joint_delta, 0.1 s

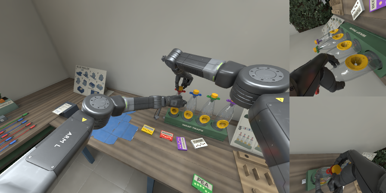R joints 106 17 -107 56 72 -95 98, 640 -226 309, 0 0 -100, 46 -89 0, 26, tips 15 26 124, 24 66 125, 6 68 125, -10 42 56, -22 42 51. L joints 88 -7 -116 50 45 8 -18, 634 -224 205, 85 -37 -37, 39 92 0, 52, tips 14 -13 125, 23 -81 125, 6 -80 125, -10 -43 56, -22 -41 51. Torso joints 360. Base. Head 0 36. Camera 85 -1 647, 80 0 -59, 0 -100 0

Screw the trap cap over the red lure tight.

R502517503525496516483502t500499500i500502500m500502500r500500500l500500500 L499499501498500501500486t506468493i499517498m500516496r500500500l501501501 E501500
